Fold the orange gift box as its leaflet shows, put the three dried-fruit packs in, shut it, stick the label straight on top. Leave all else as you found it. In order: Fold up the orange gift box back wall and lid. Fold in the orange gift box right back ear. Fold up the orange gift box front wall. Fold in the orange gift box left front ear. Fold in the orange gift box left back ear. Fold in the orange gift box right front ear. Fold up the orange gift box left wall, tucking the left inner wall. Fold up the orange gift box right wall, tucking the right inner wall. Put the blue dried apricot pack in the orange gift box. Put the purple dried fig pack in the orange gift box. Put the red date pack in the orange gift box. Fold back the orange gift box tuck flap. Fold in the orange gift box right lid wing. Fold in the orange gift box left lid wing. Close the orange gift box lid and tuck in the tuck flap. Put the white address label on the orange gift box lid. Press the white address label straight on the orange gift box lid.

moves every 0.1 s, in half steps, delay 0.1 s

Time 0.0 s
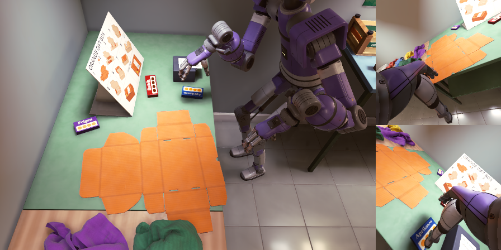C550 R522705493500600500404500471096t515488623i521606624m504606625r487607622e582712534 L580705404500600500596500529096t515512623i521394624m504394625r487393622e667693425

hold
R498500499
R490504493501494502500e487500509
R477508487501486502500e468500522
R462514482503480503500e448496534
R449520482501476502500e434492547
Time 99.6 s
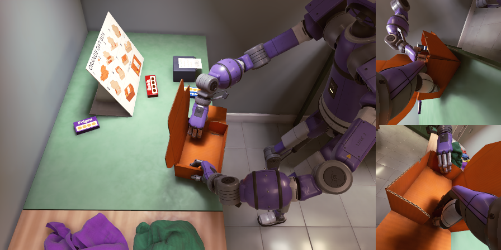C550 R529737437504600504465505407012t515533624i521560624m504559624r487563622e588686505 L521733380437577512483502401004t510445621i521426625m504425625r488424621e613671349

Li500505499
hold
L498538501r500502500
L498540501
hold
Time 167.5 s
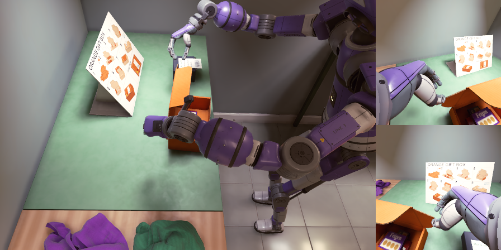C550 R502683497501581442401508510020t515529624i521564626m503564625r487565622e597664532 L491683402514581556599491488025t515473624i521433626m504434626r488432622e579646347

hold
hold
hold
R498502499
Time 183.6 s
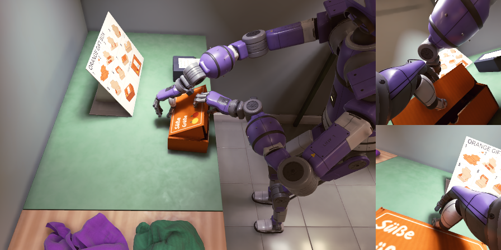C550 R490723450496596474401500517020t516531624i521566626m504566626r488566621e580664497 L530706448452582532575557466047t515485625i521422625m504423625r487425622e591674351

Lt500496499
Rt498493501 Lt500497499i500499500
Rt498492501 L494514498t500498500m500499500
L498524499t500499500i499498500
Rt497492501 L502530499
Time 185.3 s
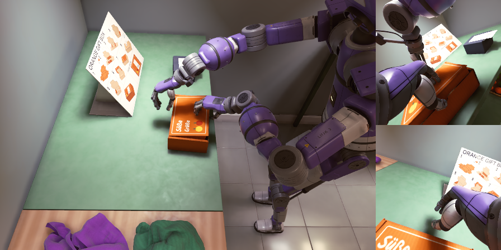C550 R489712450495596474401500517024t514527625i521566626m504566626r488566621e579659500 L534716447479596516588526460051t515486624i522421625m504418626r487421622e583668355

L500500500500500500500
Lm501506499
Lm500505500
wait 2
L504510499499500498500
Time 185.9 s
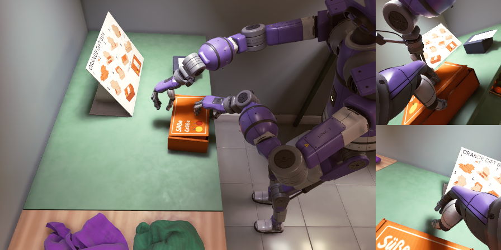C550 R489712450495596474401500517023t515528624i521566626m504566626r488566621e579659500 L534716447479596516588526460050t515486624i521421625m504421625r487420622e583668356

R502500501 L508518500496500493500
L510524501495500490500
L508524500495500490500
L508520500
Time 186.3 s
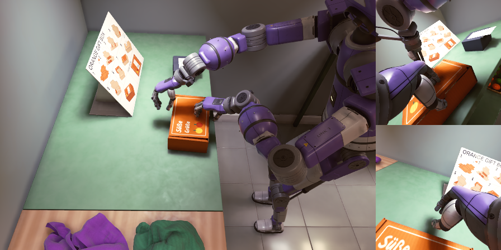C550 R489712450495596474401500517023t515528624i521566626m504566626r488566621e579659500 L536719447483598514589521459051t515486624i521421625m504420625r487420622e583668356

hold
hold
hold
hold
R525494535506492502500 L503482497
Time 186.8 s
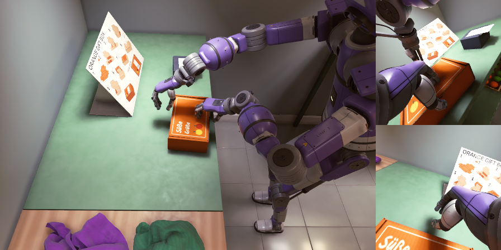C550 R489712450495596474401500517023t515528624i521566626m504566626r488566621e579659500 L536720447484598513589519459050t515486624i521421625m504421625r487420622e583668357

R552486570509484505500 L503462489t500497500i500503500m500505500r500503500
R564484591511480505500 L497452476t500492500i500508500m500505500r500505500
R565484589509478505500 L494462458t500490500i500507500m500505500r500505500
R564488586509478505500e556486605 L482470434t500496500i500505500m500505500r500506500e514462446
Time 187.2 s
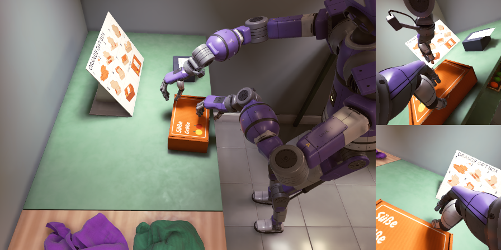C550 R501709466495598480400495504023t515528624i521566626m504566626r488566621e587659522 L536712442485598513589519459038t515480624i521427625m504427625r487425622e583664352

R564488586508480507500e561480600 L479480418t500497500i500504500m500504500r500506500e523460438
R562492586509486511500 L478484414t500497500m500501500e532462437
R559496587507490519500t500498500i500503499m500503499r500502500 L477486411t501486497i500509498m500503499e535464440
R555500586504496526500t500497500r500503500 L475484411t500499500i500501500m500501500e538462445
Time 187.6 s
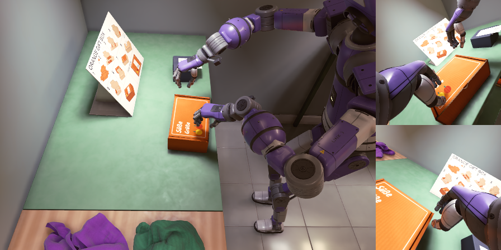C550 R512707482489598485401488493023t515528624i521566626m504566626r488566621e597657537 L532709427485598513589519459031t515476624i521431625m504430625r487430622e587658342

R554504583502502534500i500503500m500503500 L478488416t500501500e535466452
R550504582501504538500 L487492448
R549510580501506538500 L497500482
R546508581503506539500
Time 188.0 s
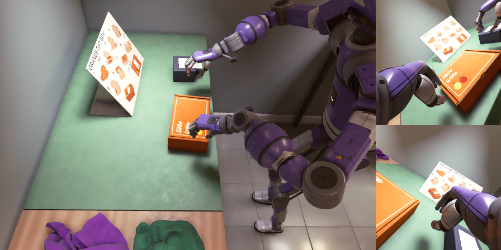C550 R523707502461591488408460495029t514525624i521569626m504569625r488569621e623658554 L528706413485598513589519459028t515475624i521432625m504431625r487431622e594651332

R547510579503504537500
R546510577502504536500
R543510572500504535500 L500500500
R539512570500506534500e579528495
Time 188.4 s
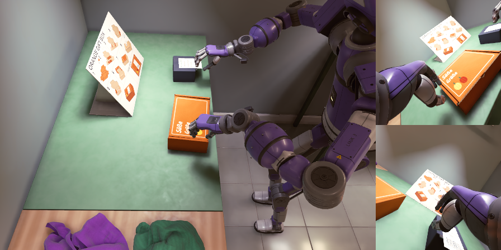C550 R532708517438578491422438496029t514525624i521569626m504569625r488569621e643661557 L528706413485598513589519459028t515475624i521431625m504431625r487431622e594651332

R539514572503506532500e570528490
R539514572502508534500e555520492
R540518575502508536500e535508496
R529524563502504534500e511512493
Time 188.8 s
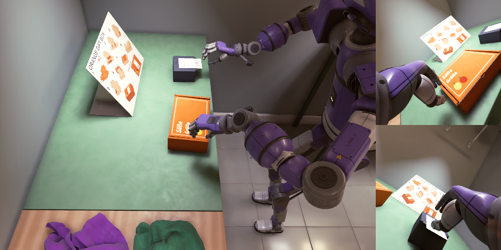C550 R539710531423564495436423498029t515525624i521569626m504569625r488569621e653664556 L528707413485598513589519459028t515475624i521431625m504431625r487431622e594651332

R507546540502502521500
R489556515500500508500
R486534504
R496512501
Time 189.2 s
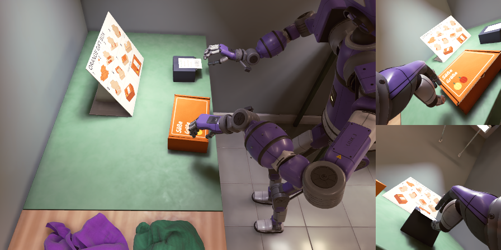C550 R540718538415553496447415498029t515525624i521569626m504569625r488569621e652670553 L528706413485598513589519459028t515475624i521431625m504431625r487431622e594651332

hold
hold
hold
R482508497
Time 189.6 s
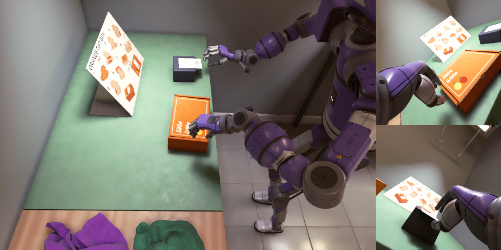C550 R540719538415553496447415498029t515525624i521569626m504569625r488569621e652671552 L528706413485598513589519459028t515475624i521431625m504431625r487431622e594651332

R469514493
R467514492
R472508496
R477504499
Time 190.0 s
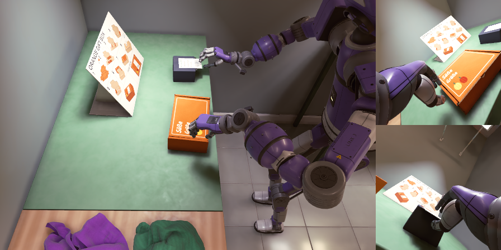C550 R534721537415553496447415498029t515525624i521569626m504569625r488569621e648675550 L528706413485598513589519459028t515475624i521431625m504431625r487431622e594651332

R479504500
R488502498
hold
R500500500
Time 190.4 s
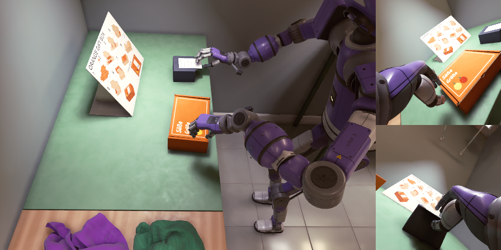C550 R531722537415553496447415497029t515525624i521569626m504569625r488569621e645677548 L528706413485598513589519459028t515475624i521431625m504431625r487431622e594651332

Rt500503500i500496500m500497500r500498500
Rt500506500i500494500m500495500r500496500
Ri500494500m500495500r500496500
Rt500505500i500494500m500495500r500496500
Rt500504500i500494500m500495500r500496500
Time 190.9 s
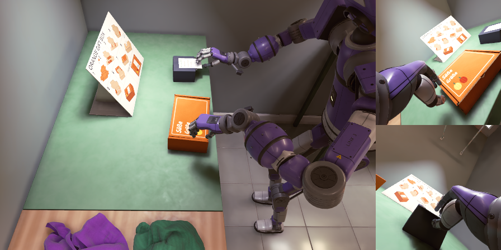C550 R531722537415553496447415498019t515530624i521563626m504564625r488566621e645677548 L528706413485598513589519459028t515475624i521431625m504431625r487431622e594651332

Rt500504500i500494500m500495500r500496500
Rt500504500i500493500m500495500r500496500
Rt500504500i500493500m500495500r500496500
Rt500504500i500493499m500495500r500496500
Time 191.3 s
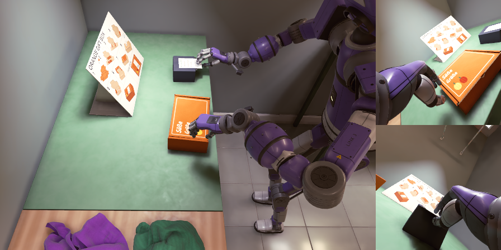C550 R531722537415553496447415498009t515534624i521557626m504559625r488561621e645677548 L528706413485598513589519459028t515475624i521431625m504431625r487431622e594651332

R500500500t500504500i500498499m500495500r500495500
Rt500505500m500495500r500495500
Rt500503499i499495498m500499499r500492500
Rt501507497i499492498m500499498r500492500
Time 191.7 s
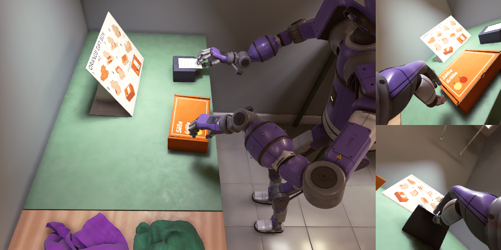C550 R531722537415553496447415498003t515537625i521555626m504554626r488556622e645677548 L528706413485598513589519459028t515475624i521431625m504431625r487431622e594651332

Rt501511495i499490497m500497497
Rr500498499
R498500499t501511496r500497499
R492488500
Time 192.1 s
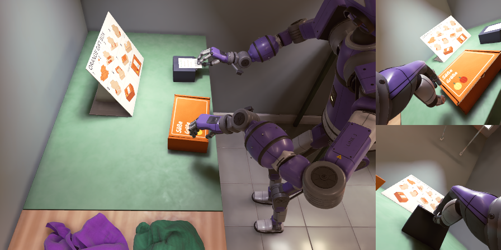C550 R531721537415553496447415497000t515538624i521552626m504553624r487551622e645677548 L528706413485598513589519459028t515475624i521431625m504431625r487431622e594651332

R485474500
R479464500
R479460500
R481458500t501509498i500495498r501496498
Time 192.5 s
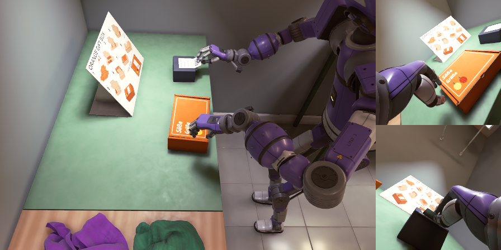C550 R529717537415553496447415498000t515539623i521550625m504552624r487550622e645675549 L528706413485598513589519459028t515475624i521431625m504431625r487431622e594651332

R485456500t501508498i500494498r501498499
R488450498t501507498m500498499
R492450500t501506498i499493497m500497499
R496444501
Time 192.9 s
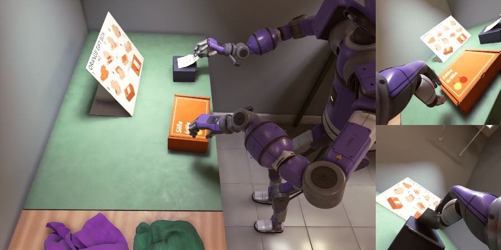C550 R525707537416553496447415498000t515541623i521551626m504554624r488547621e645672551 L528706413485598513589519459028t515475624i521431625m504431625r487431622e594651332

R501438496
R503440476e518496503
R502454451500502500500e511512493
R499474422499504502500e495526484
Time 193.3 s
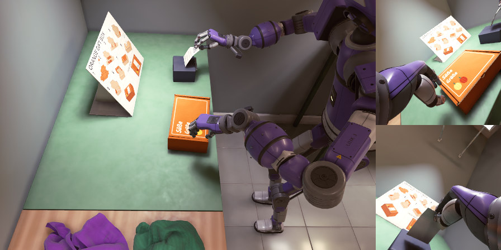C550 R525695535416553496447415498000t515541623i521551625m504553624r488547621e648669553 L528706413485598513589519459028t515475624i521431625m504431625r487431622e594651332

R494492404499504502500e478534477 L498500499500502500500t500499500i500501500m500501500r500502500
R491502393500504500500e468542469 L492502506496514501500t500496500i500503500
R490502390500504500500t501506498i500494498m500496498e461544463 L482500511494526500500t500499500i500501500
R490504388500504500500e459548456 L478500516492534500500t500496499i500503499m500502499
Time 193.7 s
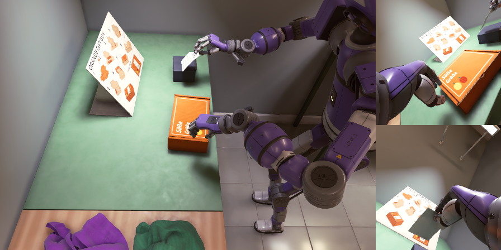C550 R524692516415553498447415500000t515541623i521551625m504553624r488547621e644676549 L527706414485598512588519455026t515474624i521432625m504432625r487432622e594650332

R490502388502504501500e457550447 L478498518491536501500t500501500i500499500m500501500
R491500391502506499500e458552439 L478500516491534501500
R493500393e458550431 L479498514491534501500m500499501
R493502391500504500500e460548425 L479500514491534501500
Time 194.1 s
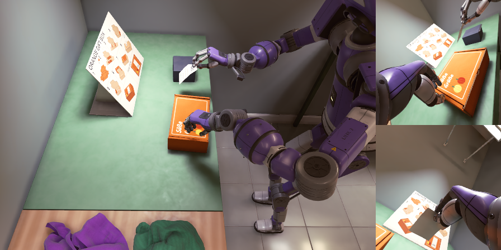C550 R522692493415553502447415501000t515540623i521551625m504553624r488547621e635686538 L523706417488599509574515434024t515472624i521433625m504433625r487432622e588646336

R491500393499504502500e460544419 L478498516491534501500
R491500393500504500500e462538413 L478500516492534500500
R493502393500504500500e465532410 L478498516492534500500
R496506405500504500500e471526416 L479500514491536501500
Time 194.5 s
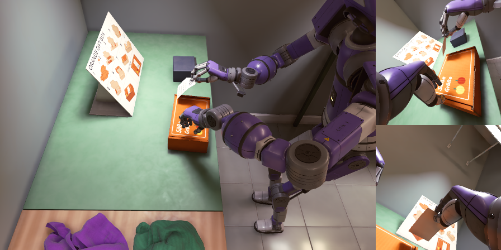C550 R520692467415553505447415503000t515540623i521551625m504553624r488547621e625697516 L518706421489599505552510415025t515473624i521433625m504432626r487432622e581642344

R501514423500504500500e484520430 L481500515491536501500
R508520446m501496498 L480500517491536501500
R514528467 L480498517491532501500
R519536487 L489500509494520500500
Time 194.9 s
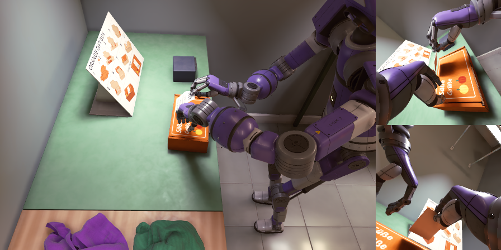C550 R520696452415553507447415504000t515540623i521551625m504552624r488547621e623701505 L513706424489599502529505404026t515473624i521433625m504432626r487432622e576644351

R523540494 L496500505
R523540499
R523540499
R521540498
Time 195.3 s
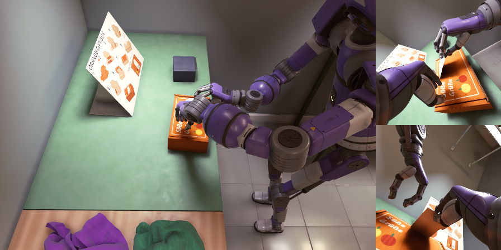C550 R524703451415553507447415504000t515540623i521551625m504552624r488547621e627702505 L513706425489599501523503403026t515473624i521433625m504432626r487432622e575644353

R521538500
R513524500
R504508499
hold
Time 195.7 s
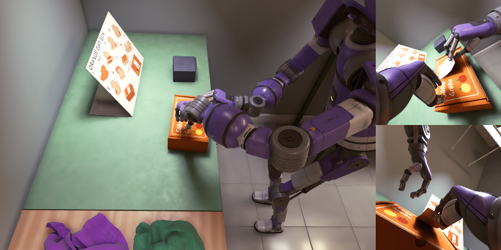C550 R528710451415553507447415504000t515540623i521551625m504552624r488547621e631703504 L513706425489599500523503403026t515473624i521433625m504432626r487432622e575644353

hold
hold
hold
hold
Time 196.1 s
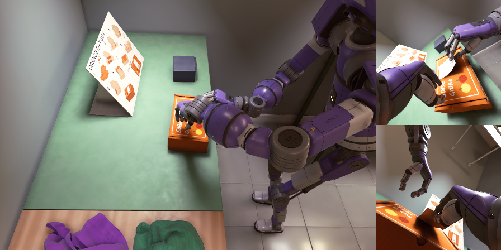C550 R528710451415553507447415504000t515540623i521551625m504552624r488547621e631703504 L513706425489599500523503403026t515473624i521433625m504432626r487432622e575644353

R500498500 L502498501
hold
hold
hold
